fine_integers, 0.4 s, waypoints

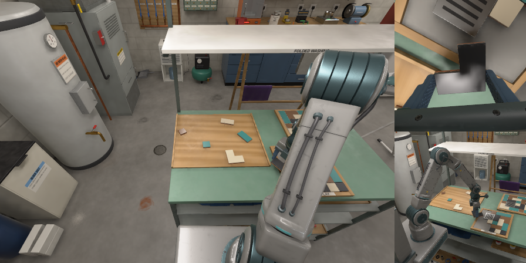R 435 -226 65, 0 0 -100, -80 -60 0, 78. Base. Camera 4 152 717, 69 1 -72, 2 -100 0
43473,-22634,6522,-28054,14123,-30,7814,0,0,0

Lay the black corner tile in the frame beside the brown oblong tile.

41533,-28012,6563,-25564,18238,-20,6804,19,-3,-3
